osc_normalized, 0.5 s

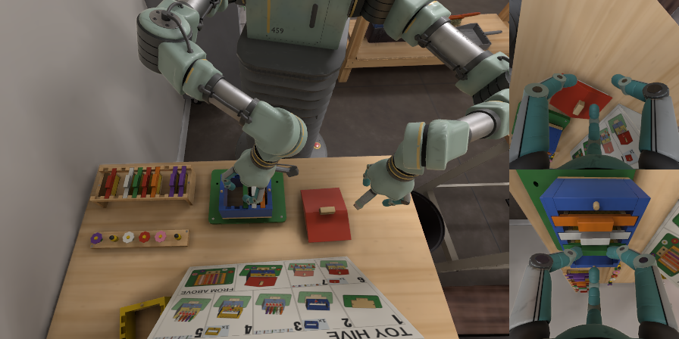R 546 -39 119, 13 -35 -93, 95 -21 21, 37, tips 0 -28 147, 25 15 147, -19 11 145. L 488 289 104, 0 0 -100, 21 98 0, 59, tips 0 38 146, 33 -19 147, -33 -19 147. Base. Camera 779 73 705, -44 -14 -89, -24 97 -3

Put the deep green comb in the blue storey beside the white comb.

[0.000, 0.000, -0.014, -0.005, 0.019, 0.001, 0.70, 0.000, 0.000, 0.000, 0.000, 0.000, 0.000, 0.000, 0.000, 0.000, 0.000, 0.000, 0.000, 0.000, 0.000, 0.000, 0.15, 0.000, 0.000, 0.000, 0.000, 0.000, 0.000, 0.000, 0.000, 0.000, 0.000, 0.000, 0.000]
